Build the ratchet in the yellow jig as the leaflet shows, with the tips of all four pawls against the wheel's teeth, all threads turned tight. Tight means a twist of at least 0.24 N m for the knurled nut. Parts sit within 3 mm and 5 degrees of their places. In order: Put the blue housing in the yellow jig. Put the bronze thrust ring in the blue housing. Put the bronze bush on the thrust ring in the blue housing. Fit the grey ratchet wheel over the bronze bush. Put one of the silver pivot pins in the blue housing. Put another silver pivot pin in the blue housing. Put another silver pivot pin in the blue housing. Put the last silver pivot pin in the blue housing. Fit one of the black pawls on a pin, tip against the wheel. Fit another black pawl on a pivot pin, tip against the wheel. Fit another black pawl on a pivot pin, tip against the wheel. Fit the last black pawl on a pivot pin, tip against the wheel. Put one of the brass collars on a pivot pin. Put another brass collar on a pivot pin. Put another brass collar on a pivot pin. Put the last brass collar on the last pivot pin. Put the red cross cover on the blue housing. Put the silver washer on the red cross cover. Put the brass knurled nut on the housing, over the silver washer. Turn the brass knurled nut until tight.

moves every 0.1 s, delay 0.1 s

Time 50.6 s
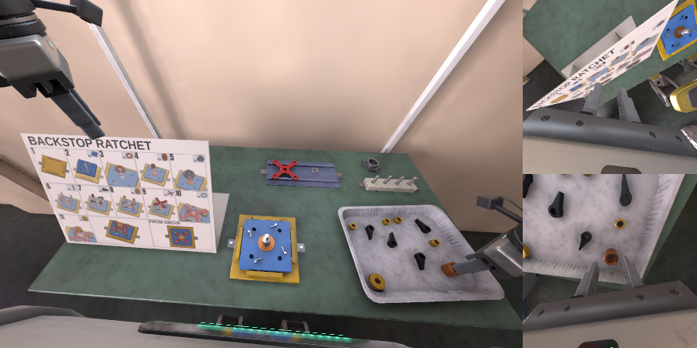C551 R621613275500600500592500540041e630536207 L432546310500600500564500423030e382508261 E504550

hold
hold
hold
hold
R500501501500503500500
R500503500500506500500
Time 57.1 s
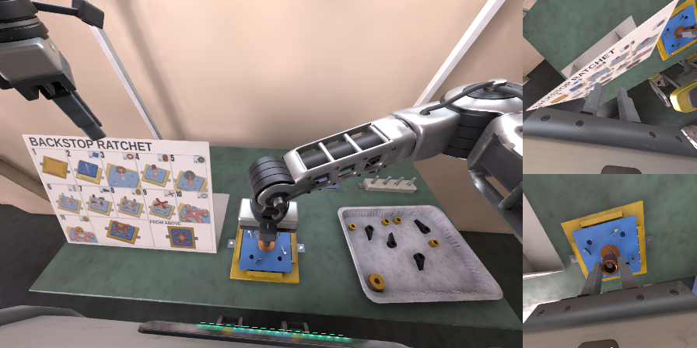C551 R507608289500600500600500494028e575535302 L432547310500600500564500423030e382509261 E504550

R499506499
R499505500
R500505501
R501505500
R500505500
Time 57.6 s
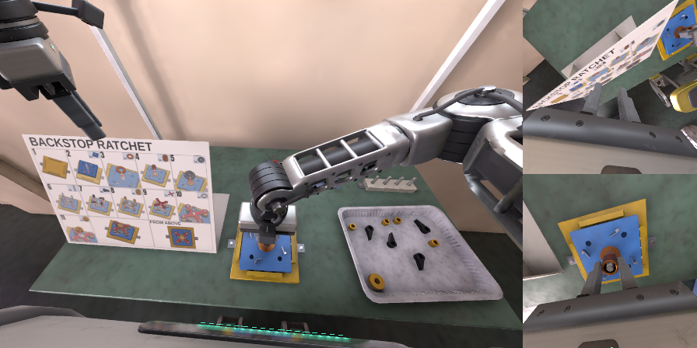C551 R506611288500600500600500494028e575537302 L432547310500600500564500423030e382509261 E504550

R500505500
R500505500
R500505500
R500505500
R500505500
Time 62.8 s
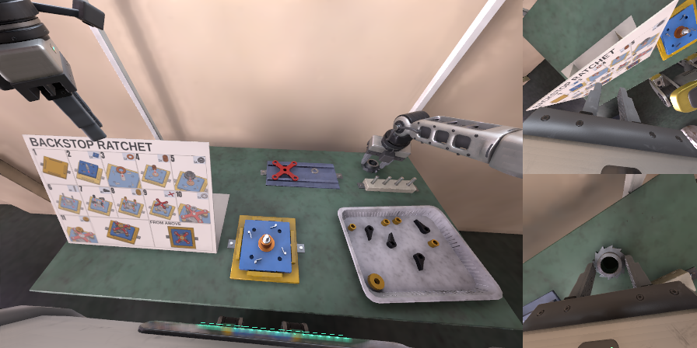C551 R608622365508597524594500466054e607542285 L432547310500600500564500423030e382509261 E504550

R500499500500500499460
R500500500500500499460
R500500500500500500460
R500500500500500500490
R500500500500500500490
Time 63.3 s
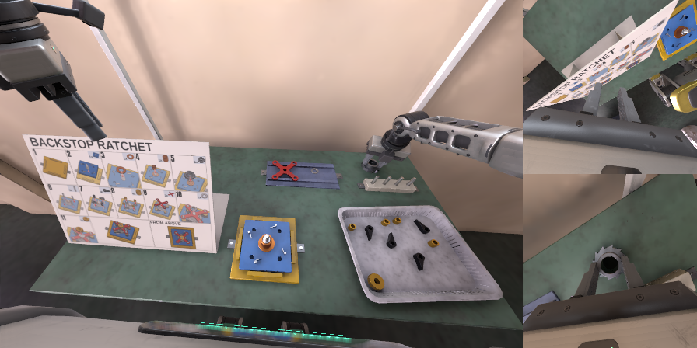C551 R608622365509597524594499466041e607542285 L432547310500600500564500423030e382509261 E504550

R500500500500500500490
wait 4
R500486500
R498471500
R493459496
R485456489500499500500e516473487
R474464481e516475485
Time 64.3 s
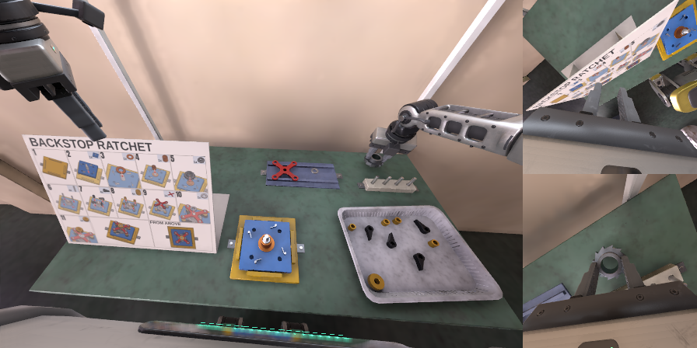C551 R606612364509597524594499466041e611536282 L432547310500600499564500423030e382509261 E504550

R465475474500499501500
R460485471500499500500 L500499500501500500500
R458494469500499500500
R456498468
R456499468499498500500
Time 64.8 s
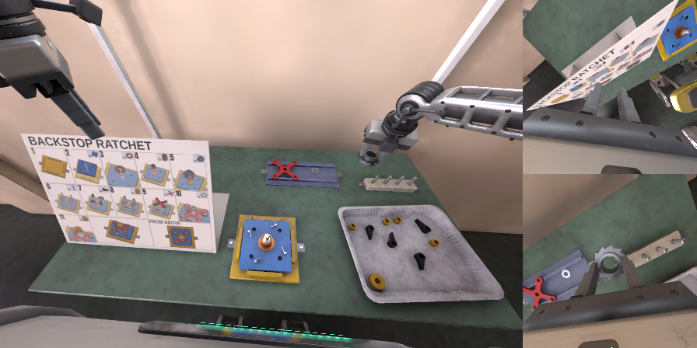C551 R588599350509596525595499468041e617527276 L432546310499600500564500423030e382508261 E504550

R456499468
R456499468e494496507
R457499469500499501500e492496509
R457500468e491498511
R457500468500499500500e487498515
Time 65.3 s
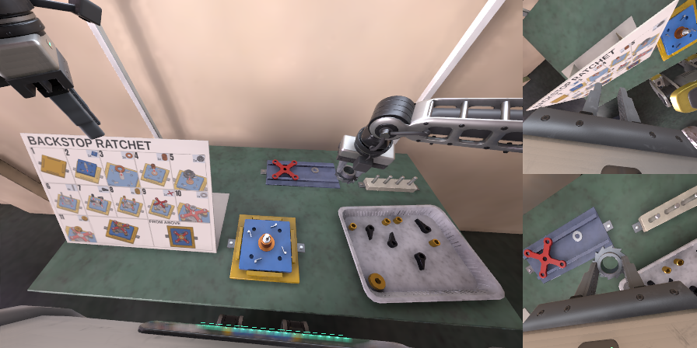C551 R564598332508597525596499470041e616525278 L432546310500600500564500423030e382508261 E504550

R456500468500498500500
R457500468
R457499469
R457499468499499500500
R456499468e464502525
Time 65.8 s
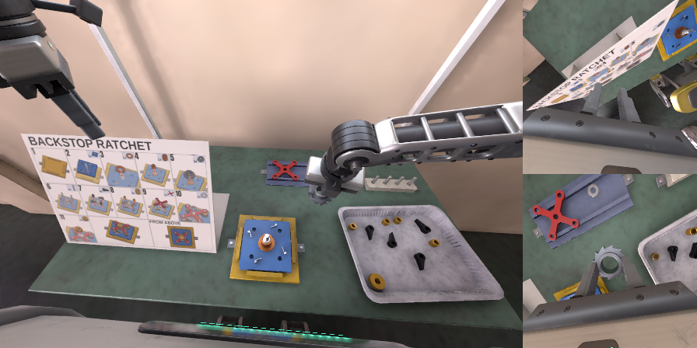C551 R541599314508596525596499472041e605526288 L432546310500600500564500423030e382509261 E504550

R457500468500499500500e460504524
R457500469500498500500e455506522
R457499469e452507520
R458500469e450505517
R466502474500499501500
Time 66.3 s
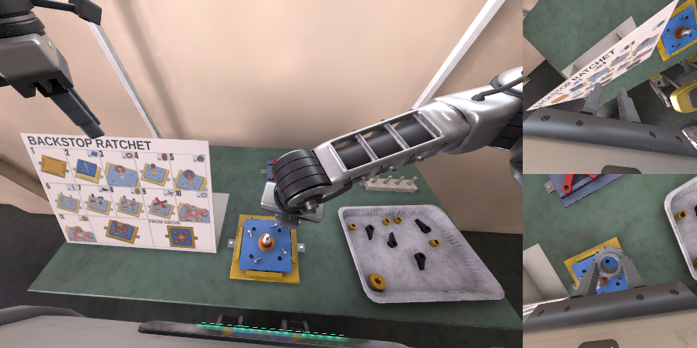C551 R517599297507597525597499475041e581529300 L432546310499600500564501423030e382508261 E504550

R476503482
R488502491
hold
hold
R500499500
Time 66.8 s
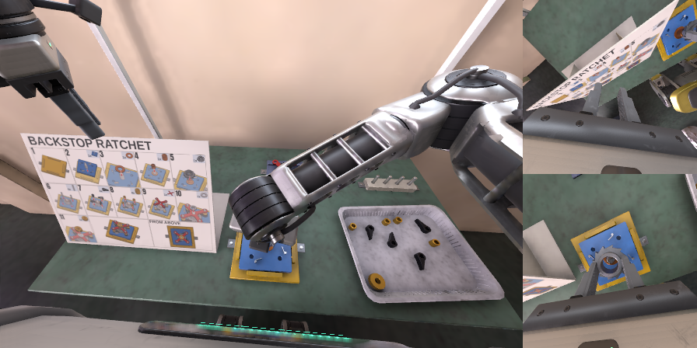C551 R506600288506597525597500476041e567531303 L432546310500600500564500423030e382508261 E504550

hold
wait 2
R500501500
R499503501
R499504500500499499500
R500504500
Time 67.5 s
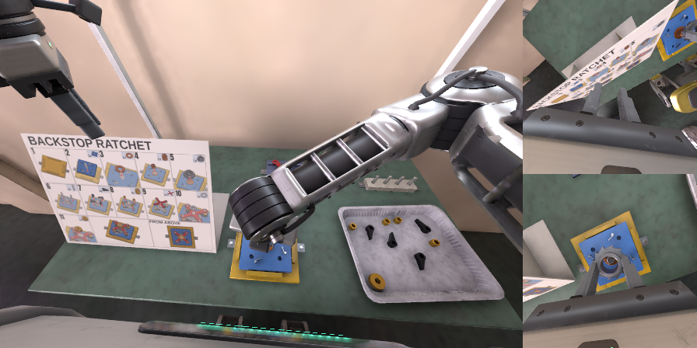C551 R506601288506597525597500476041e567532303 L432546310500600500564500423030e382508261 E504550

R500505500
R500505500
R500505500
R500504500
R500504500
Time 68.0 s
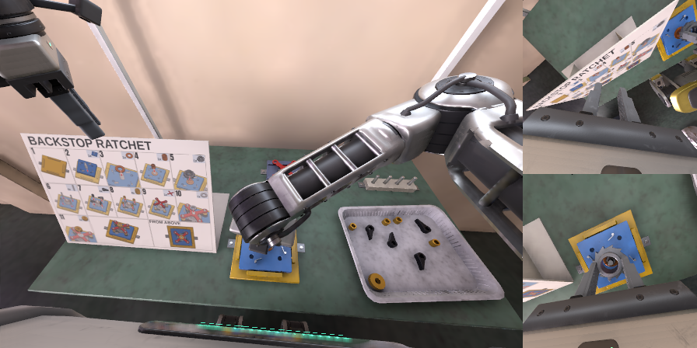C551 R506604288507597525597499477041e567533303 L432546310500600500564500423030e382508261 E504550

R500504500
R500505499
R500505499
R500505500
R500504500
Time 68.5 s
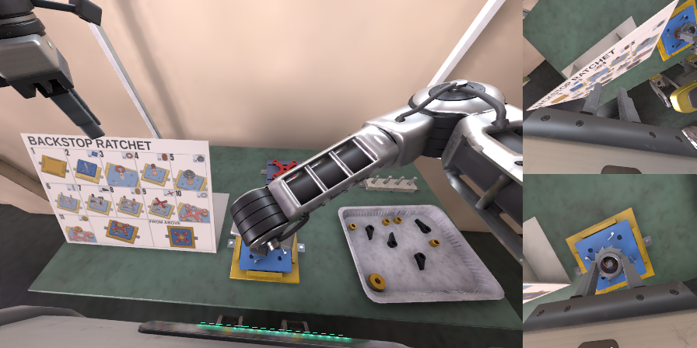C551 R506607288507597525597499477041e566535303 L432546310500600500564500423030e382508261 E504550

R500504500
R500504500
R500505500
R500505500
R500504500
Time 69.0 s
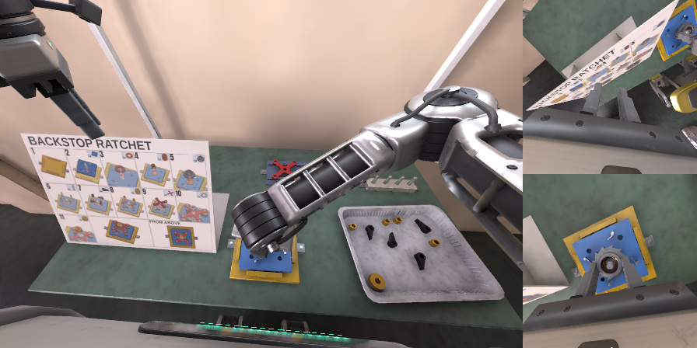C551 R506610288507597525597499477041e566537303 L432546310500600500564500423030e382508261 E504550

R500504499
R500504499
R500505500
R500505500
R500504500
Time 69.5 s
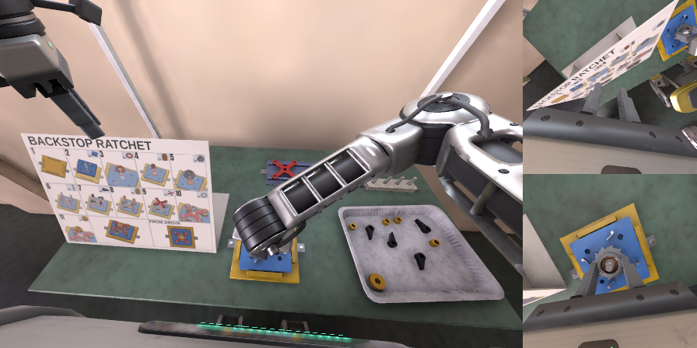C551 R506612288507597525597499477041e566539303 L432546310500600500564500423030e382508261 E504550

R500503500
hold
hold
R500501500500500500510
R500501500500500500509
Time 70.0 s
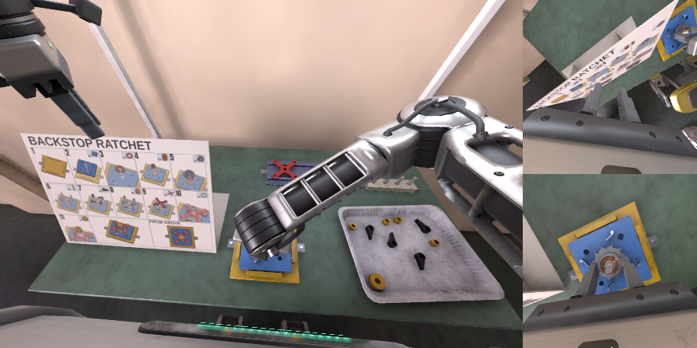C551 R506614288507597525597499477041e566540302 L432546310500600500564500423030e382508261 E504550

hold
hold
R500497500
R500485500
R501474501
R509472504
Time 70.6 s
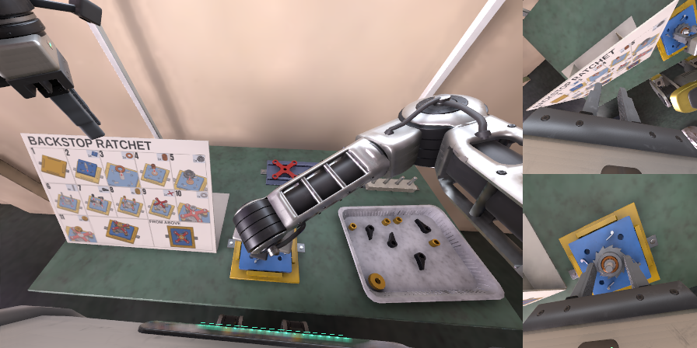C551 R506611288507597525597499477050e566539303 L432546310500600500564500423030e382508261 E504550

R520477510498501500496e527481497
R534486517497500501500e545481491
R544493522497500501500
R548498523497500501500
R548500524497500501495
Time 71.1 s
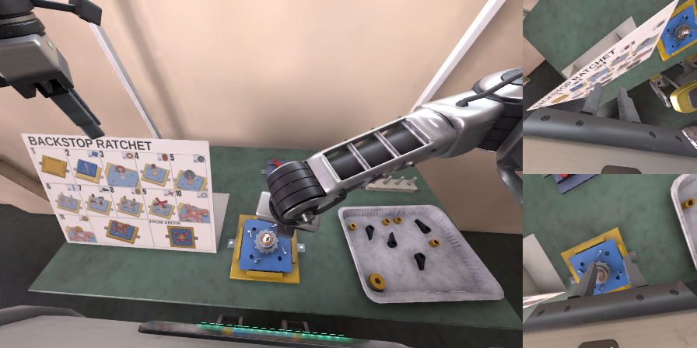C551 R520601295506597522597499476046e585529299 L432546310500600500564500423030e382509261 E504550

R548500524496500501500
R548500524496500501497
R549500524497500500500e535494469
R549500524497500500500e530494470 Le500498499
R548500524497500501500 L500500500
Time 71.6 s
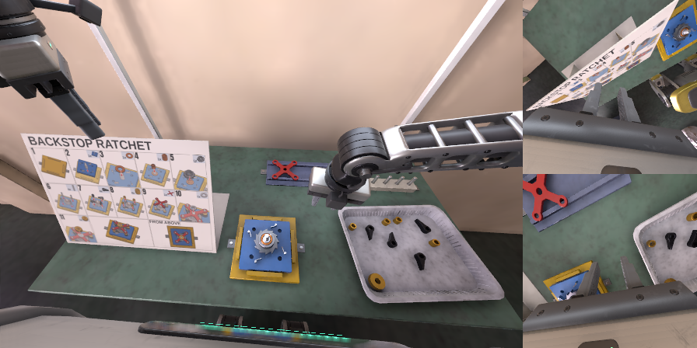C551 R546601309504599515597500476038e611526283 L432545310500600500564500423030e382508261 E504550

R548500524497500501495
R548501524497500500500
R548500525497500500497
R548500524497499501500
R548500524497499501500
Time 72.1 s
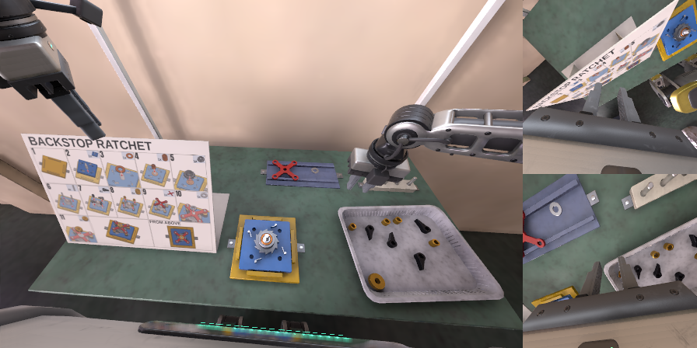C551 R573601323503600509597500476030e622527270 L432546310500600500564500423030e382508261 E504550

R548501524497500500500e501499498
R548502524497500500495e498498503
R547505524497500500500
R544510522497500500500
R532515516498500500500 L500500500
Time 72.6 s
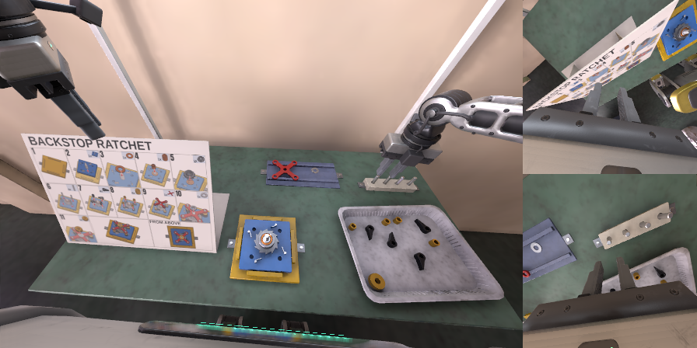C551 R599602336501600503597500476025e622527270 L432546310500600500564500423030e382508261 E504550

R519517510499500500500
R508512504
R503504501
hold
R500500500500500500500
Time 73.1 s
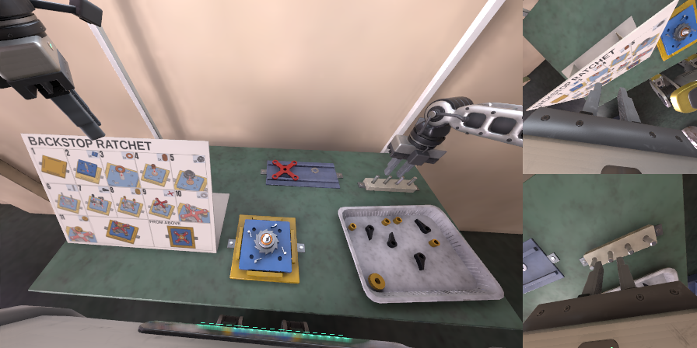C551 R609609341500600500597500476025e619531273 L432546310500600500564500423030e382508261 E504550

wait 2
R500501500500496500500
R500503500500493500500
R501504500500492500500
R501504500500492500500
R501505500500493500500
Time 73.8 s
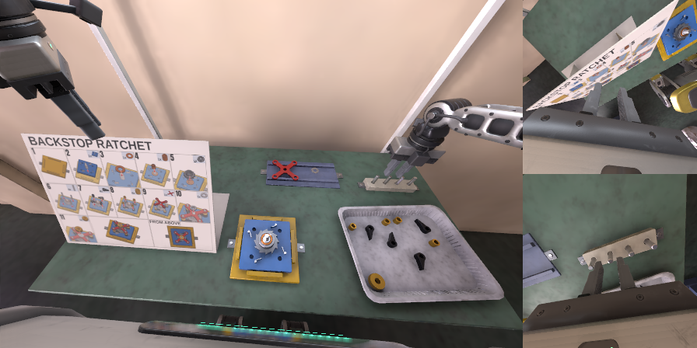C551 R609610341500600500599500485025e619531273 L432546310500600500564500423030e382508261 E504550

R500507500500493500500
R500512500
R500515500
R500511500
hold
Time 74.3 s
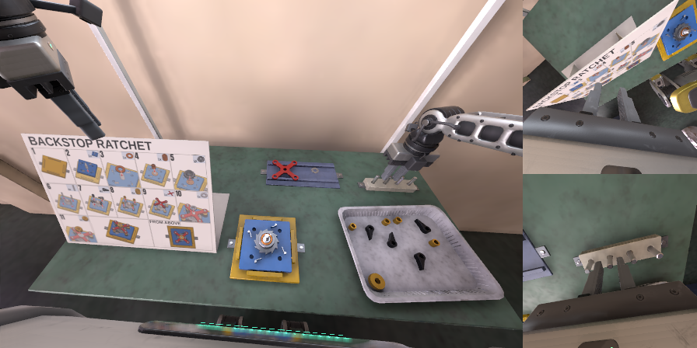C551 R609615341500600500600500494025e618534274 L432546310500600500564500423030e382508261 E504550

hold
R500500500500500500475
hold
hold
hold
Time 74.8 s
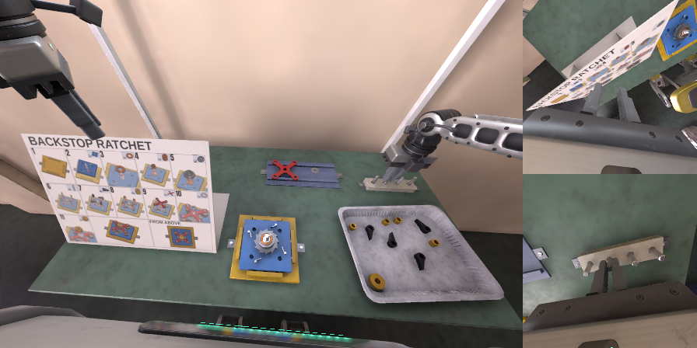C551 R609616341500600500600500494009e618534275 L432546310500600500564500423030e382508261 E504550

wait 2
R500485500
R498469499
R490459496500499500500
R479459492
R467467488
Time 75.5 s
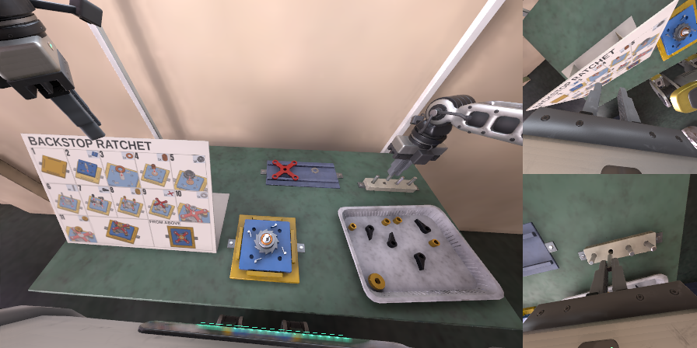C551 R607605340500600500600500494009e620530272 L432546310500600500564500423030e382508261 E504550

R457478484499499500500e501486497
R451489482
R449495481500499501500
R448499481500499501500
R448500481500499500500
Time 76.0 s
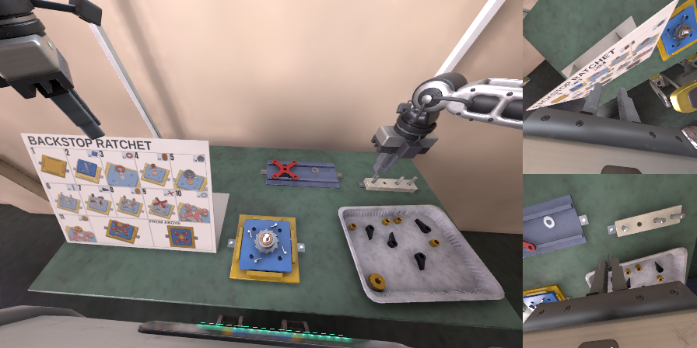C551 R584594331500600500600500496009e621524271 L432546310500600500564500423030e382508261 E504550

R448500480500499500500
R448500480
R448500481499499501500e482495521
R448500481
R448500481500499500500
